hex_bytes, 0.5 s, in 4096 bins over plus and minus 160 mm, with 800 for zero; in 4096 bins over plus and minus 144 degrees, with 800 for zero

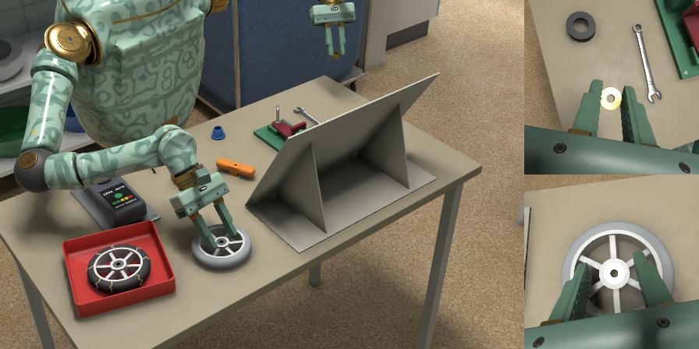R -94 940 1057, 45 77 -45, -70 0 -71, 45. L 186 824 1657, 10 82 -57, -99 0 -17, 21. Camera 1799, -1 60 80, 100 1 0

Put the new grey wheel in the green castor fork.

7DC800833800800800F48800800800800800800FFF
